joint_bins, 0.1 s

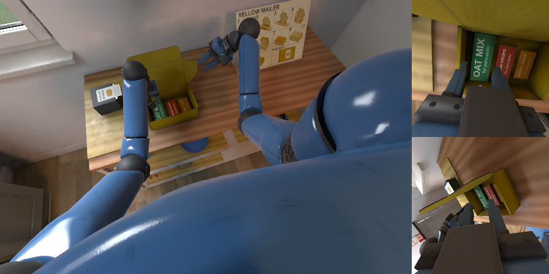R joints 22 31 93 48 -108 31, 623 -269 223, 35 62 -71, -37 -60 -71, 30. L joints -23 33 81 -3 -101 15, 620 -5 123, 22 -4 -97, -13 -99 1, 49. Torso joints 644. Base. Camera 85 -26 767, 37 -18 -91, -43 -90 0

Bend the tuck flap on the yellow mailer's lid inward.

127 134 119 135 127 153 82 138 123 143 140 126 98 92 128 128 128 128
